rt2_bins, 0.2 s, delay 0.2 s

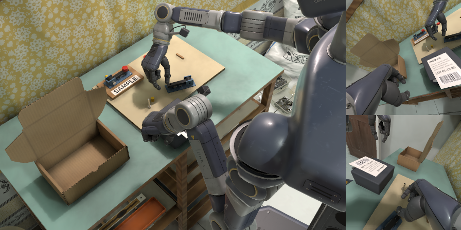R 563 -149 67, -32 7 -94, 22 98 0, 12, tips 15 27 124, 15 66 125, 7 43 74, -10 40 66, -21 39 59. L 401 95 145, 0 0 -100, -100 0 0, 10, tips 15 -29 124, 16 -65 126, 6 -43 74, -10 -40 66, -21 -39 60. Base. Camera -3 617 1056, 36 -52 -77, -84 -54 -3

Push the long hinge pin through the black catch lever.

0 133 138 125 140 151 85 222 128 128 128 128 128 128 128 128 128 128 128 128 128 128 128 128 128 128 128 128 128 227 128 128 128 128 128 128 128 128 128 128 128 128 128 128 128 128 128 128
